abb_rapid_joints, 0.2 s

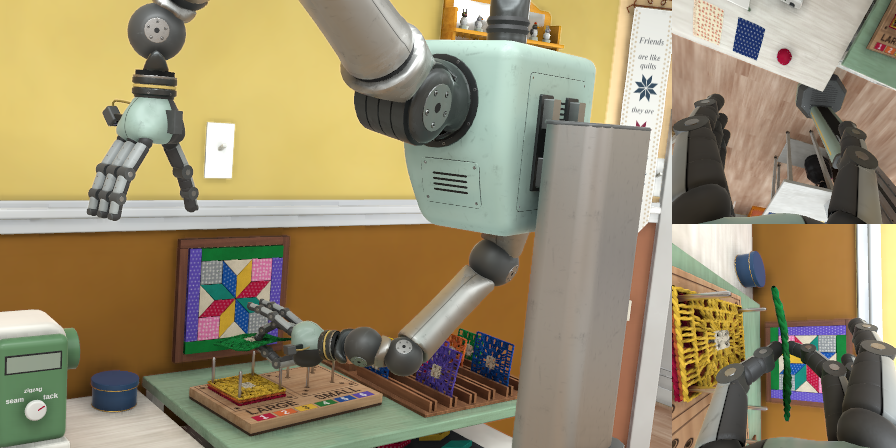R joints 24 21 -93 77 63 -20 42, 561 -35 144, 97 21 -16, 16 1 99, 0, tips 0 -10 144, 23 78 145, 0 9 146, -23 78 145. L joints 11 124 -7 130 -71 29 -141, 341 446 483, 0 0 -100, 0 -100 0, 126, tips 0 76 145, 23 -74 147, 0 -74 147, -23 -74 147. Torso joints 930. Base. Camera -561 1167 635, 61 -78 -14, -77 -63 8
T_ROB_R: MoveAbsJ [23.7,21.0,-93.2,76.9,63.4,-19.6,42.4], vmax, fine, tool0;
T_ROB_R: g_MoveTo 0.5;
T_ROB_R: Set_thumb [0.0,-9.5,144.4];
T_ROB_R: Set_index [23.0,78.3,145.0];
T_ROB_R: Set_middle [0.0,8.7,146.1];
T_ROB_R: Set_ring [-23.0,78.0,145.2];
T_ROB_L: MoveAbsJ [11.3,124.2,-7.3,129.5,-71.3,28.9,-141.3], vmax, fine, tool0;
T_ROB_L: g_MoveTo 126.1;
T_ROB_L: Set_thumb [0.0,75.7,144.9];
T_ROB_L: Set_index [23.0,-74.1,146.5];
T_ROB_L: Set_middle [0.0,-74.1,146.5];
T_ROB_L: Set_ring [-23.0,-74.1,146.5];
Set_torso [930.3];
Set_base [0.0,0.0,0.0];

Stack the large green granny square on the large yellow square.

T_ROB_R: MoveAbsJ [21.7,14.8,-92.2,66.4,66.3,-15.8,45.5], vmax, fine, tool0;
T_ROB_R: g_MoveTo 0.0;
T_ROB_R: Set_thumb [0.0,2.1,139.3];
T_ROB_R: Set_index [23.0,78.7,144.9];
T_ROB_R: Set_middle [0.0,-9.1,136.8];
T_ROB_R: Set_ring [-23.0,78.4,145.0];
T_ROB_L: MoveAbsJ [11.2,124.3,-7.1,129.7,-71.3,29.0,-141.1], vmax, fine, tool0;
Set_base [0.1,0.2,0.0];
